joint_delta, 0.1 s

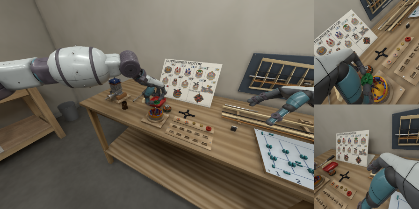R joints -25 123 58 104 129 -30 26, 773 -146 177, -18 65 -74, 97 26 -1, 119, tips 21 -14 152, 30 130 154, 6 130 155. L joints 142 71 -102 117 78 -57 29, 719 304 111, 2 0 -100, -93 36 -2, 18, tips 24 -31 134, 26 -84 135, 9 -55 81. Torso joints 291. Base. Head 29 32. Camera 253 42 436, 74 40 -54, 48 -88 0

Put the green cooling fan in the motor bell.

Rt500500500i500500500m500500500 L495502499502495504501485t500497499i501504499m500500500 B500500500 E500500
